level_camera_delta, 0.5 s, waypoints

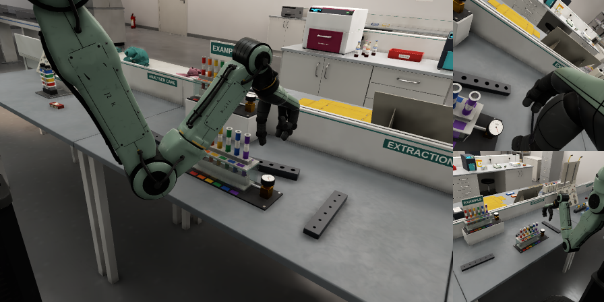R 148 359 813, 1 100 0, 77 0 63, 55, tips 20 19 149, 31 93 150, 8 93 150, -13 48 79. Base. Camera 587, 2 45 89, 100 -5 0

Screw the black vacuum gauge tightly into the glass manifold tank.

R497491488501462500501t500500500i500500500m500500500r500500499 B500500500
